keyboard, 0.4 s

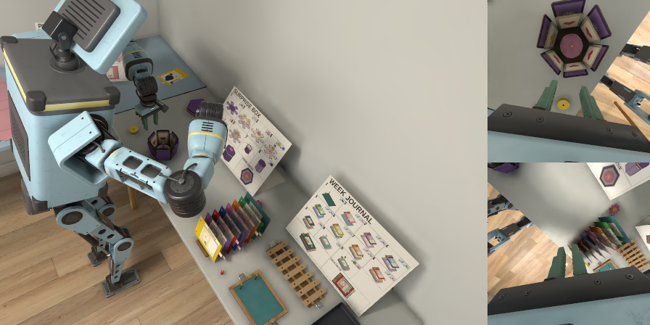R -6 954 862, 0 100 0, 100 0 8, 13. L -272 1137 1198, 1 100 -2, -67 0 -74, 44. Base. Camera 1267, 10 74 66, 99 -13 0

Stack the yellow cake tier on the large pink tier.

L> a72 f8 w50 e24 z12
